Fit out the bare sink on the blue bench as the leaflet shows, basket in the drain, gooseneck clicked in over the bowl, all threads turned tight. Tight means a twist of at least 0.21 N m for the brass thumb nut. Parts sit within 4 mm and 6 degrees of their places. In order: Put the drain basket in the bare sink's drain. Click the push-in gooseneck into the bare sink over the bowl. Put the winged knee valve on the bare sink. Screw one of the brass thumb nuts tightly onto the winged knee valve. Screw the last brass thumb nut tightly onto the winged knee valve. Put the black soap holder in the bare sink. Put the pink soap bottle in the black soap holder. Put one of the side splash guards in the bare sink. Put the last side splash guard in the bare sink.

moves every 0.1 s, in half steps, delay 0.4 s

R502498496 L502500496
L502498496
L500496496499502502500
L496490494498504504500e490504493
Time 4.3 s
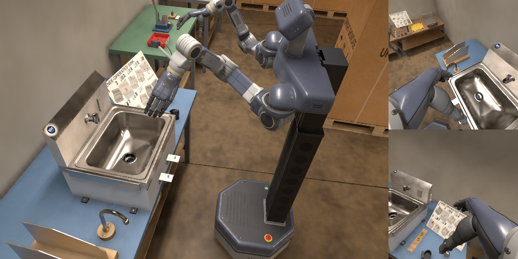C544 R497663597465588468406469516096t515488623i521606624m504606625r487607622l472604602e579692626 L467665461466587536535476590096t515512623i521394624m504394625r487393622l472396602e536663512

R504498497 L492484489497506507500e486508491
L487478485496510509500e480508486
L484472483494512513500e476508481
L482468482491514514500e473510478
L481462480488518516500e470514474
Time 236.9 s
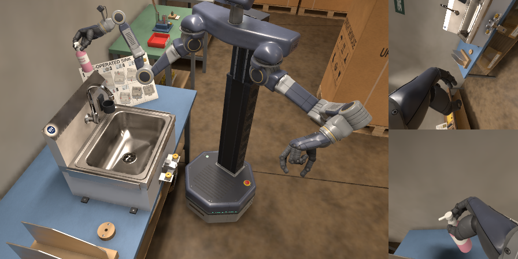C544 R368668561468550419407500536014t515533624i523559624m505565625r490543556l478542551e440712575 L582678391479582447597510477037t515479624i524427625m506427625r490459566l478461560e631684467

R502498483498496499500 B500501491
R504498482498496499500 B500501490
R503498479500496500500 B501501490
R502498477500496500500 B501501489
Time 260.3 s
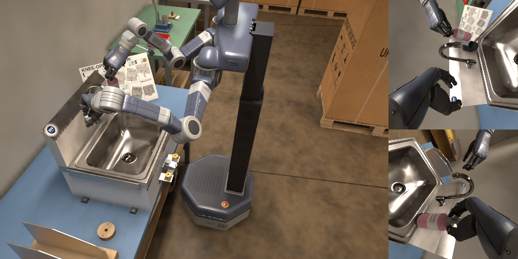C544 R411680522450585514472499404016t515531624i524563625m506561625r490542556l478542551e479690580 L406678448443582493526510404037t515479624i524427625m506427625r490459566l478461560e497684442

R491512505
hold
hold
hold
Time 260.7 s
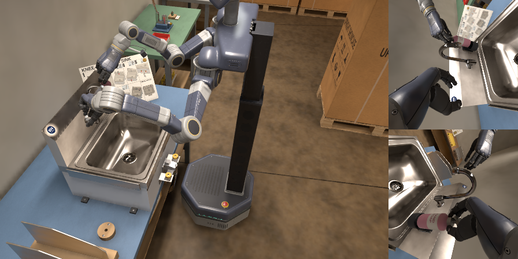C544 R403684522449585510478499402016t515531624i524563625m506561625r490542556l478542551e478687581 L406678449443582493526510404037t515479624i524427625m506427625r490459566l478461560e497684442

hold
hold
R498504504499500497500
R494510504496502494500
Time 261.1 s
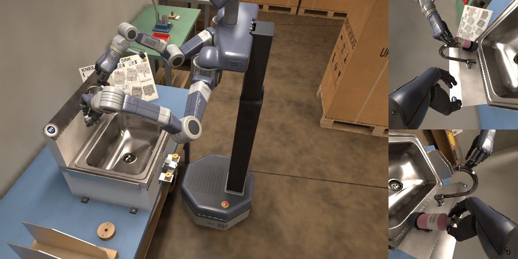C544 R402685522449585510478498402016t515531624i524563625m506561625r490542556l478542551e478688581 L406678448443582493526510404037t515479624i524427625m506427625r490459566l478461560e497684442

R494512504
R498512504
R503514504498500499500
R504516502
R504522502
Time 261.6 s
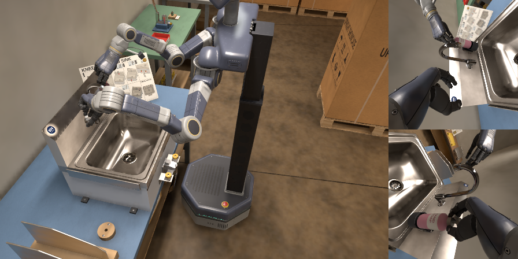C544 R401687522451587509478498403016t515531624i524563625m506561625r490542556l478542551e478688581 L406678448443582493526510404037t515479624i524427625m506427625r490459566l478461560e497684442

R504526502
R504526502
R504520502
R505514504
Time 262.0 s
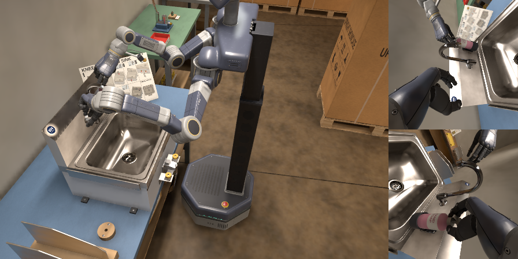C544 R400691522452587508477497403016t515531624i524563625m506561625r490542556l478542551e478690582 L406678448443582493526510404037t515479624i524427625m506427625r490459566l478461560e497684442

R505510504t501519494i498488496m500489495r500501500
R504504502
hold
hold
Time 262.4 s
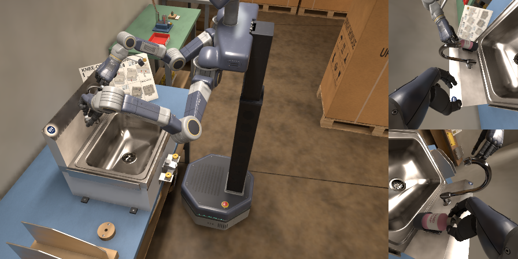C544 R400697522452587508477497403016t515531624i524563625m506561625r490542556l478542551e479694583 L406678448443582493526510404037t515479624i524427625m506427625r490459566l478461560e497684442

R501504503
Rt501515496i499492498m499492497
R503502504t500505499i500497499m500497499
R504502502t500499500i500501500m500501500
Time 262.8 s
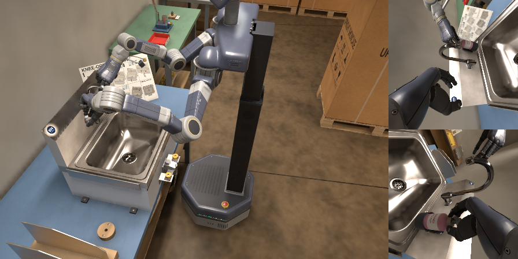C544 R401698522452587508477497403016t514530624i524563625m507561625r490543556l478542551e479695583 L407678448443582493526510404037t515479624i524427625m506427625r490459566l478461560e497684442

R504500502t500498500i500502500m500502500
Rt500497500i500504500m500504500
Rt500496500i500505500m500505500
R504496502t500489500i500512500m500513500r500499502l501498502
R511480501t501490500m500512500r500498506l500499503
